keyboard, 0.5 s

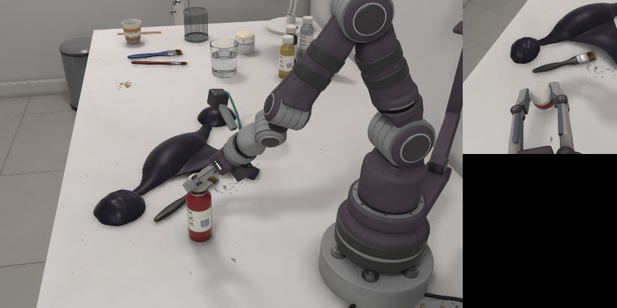R -51 469 652, -54 73 42, 61 0 79, 29. Camera 594, 0 54 84, 100 0 0

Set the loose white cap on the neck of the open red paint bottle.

> f1 z25
